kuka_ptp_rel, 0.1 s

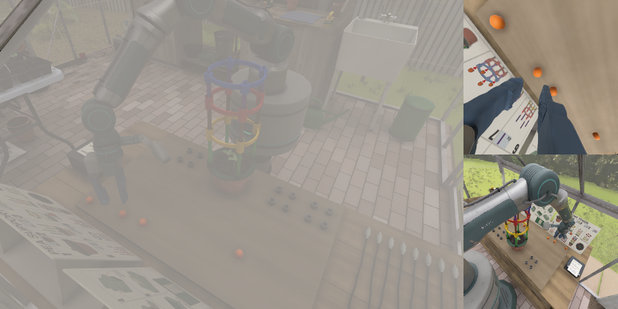R joints 3 57 78 21 41 -76, 721 17 917, 12 23 -97, -85 53 2, 33. Torso joints 276. Base. Camera 885 570 1533, -57 -49 -66, -68 73 4

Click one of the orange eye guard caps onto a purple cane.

PTP_REL {A1 -0.03, A2 0.89, A3 -0.32, A4 0.26, A5 -0.55, A6 -0.31}
